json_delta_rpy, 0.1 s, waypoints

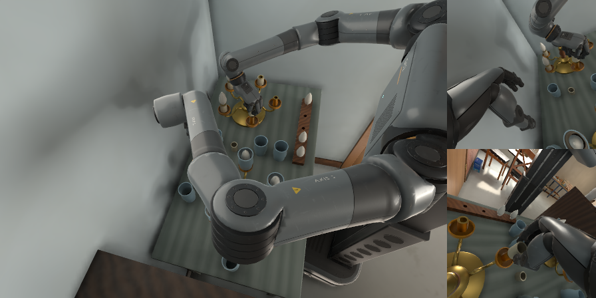R 525 -134 192, 0 0 -100, -94 34 0, 22, tips 16 27 123, 25 67 125, 6 64 124, -14 42 56. L 630 136 364, 0 0 -100, -62 78 0, 76, tips 16 0 124, 28 -93 125, 6 -93 125, -13 -40 67. Base. Camera 252 500 1018, 30 -42 -86, -89 -46 -8

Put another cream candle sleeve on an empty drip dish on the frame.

{"right": {"position": {"x": 0.3, "y": 0.2, "z": -2.1}, "rotation": {"roll": -0.1, "pitch": -0.2, "yaw": 0.0}, "grip": 0.09, "thumb": {"thumb_x": 1.0, "thumb_y": 10.0, "thumb_z": -2.0}, "index": {"index_x": 0.0, "index_y": -6.0, "index_z": -1.0}, "middle": {"middle_x": 0.0, "middle_y": -4.0, "middle_z": -1.0}, "ring": {"ring_x": 0.2, "ring_y": -0.7, "ring_z": 0.6}}, "left": {"position": {"x": -0.7, "y": 0.3, "z": -0.6}, "rotation": {"roll": -0.1, "pitch": -0.3, "yaw": 0.8}, "thumb": {"thumb_x": 0.1, "thumb_y": -0.1, "thumb_z": 0.0}, "index": {"index_x": 0.0, "index_y": 0.3, "index_z": 0.0}, "middle": {"middle_x": 0.0, "middle_y": 0.5, "middle_z": 0.0}, "ring": {"ring_x": -0.2, "ring_y": 0.3, "ring_z": -0.4}}, "base": {"forward": -0.1, "left": 0.0, "turn_left": 0.0}}
